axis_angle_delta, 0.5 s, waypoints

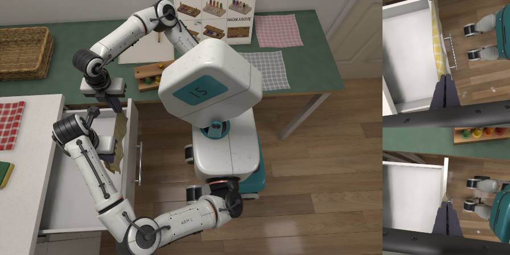R 423 -114 253, 0 0 -100, -100 7 0, 2. L 435 81 253, 0 -1 -100, -100 6 0, 2. Base. Camera 150 308 1002, 0 -40 -92, -100 4 -2

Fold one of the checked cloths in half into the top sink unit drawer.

right position: 0.0 0.0 0.0; rotation: 0.09 -0.24 0.97 0.6; gripper: 0.0
left position: 0.0 0.0 0.0; rotation: 0.33 0.41 0.85 0.5; gripper: 0.0
base: 4.8 0.0 0.2
